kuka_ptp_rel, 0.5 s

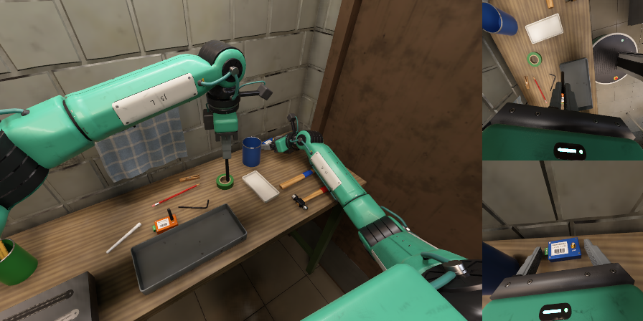R joints 28 36 -8 75 -123 47 -24, 781 -465 18, 82 23 -53, 26 -97 -1, 86. L joints 96 -7 -81 75 -87 100 155, 535 -177 244, -1 0 -100, -96 29 1, 6. Torso joints 589. Base. Head -24 41. Camera 133 -37 588, 69 -31 -66, -41 -91 0

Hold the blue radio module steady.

R: PTP_REL {A1 -0.05, A2 -0.04, A3 -0.09, A4 0.16, A5 -0.87, A6 -0.18, A7 0.71}
R: GRIP(59.6)
L: PTP_REL {A1 -0.01, A2 -0.02, A3 -0.01, A4 -0.06, A5 0.00, A6 0.00, A7 -0.05}
L: GRIP(0.0)
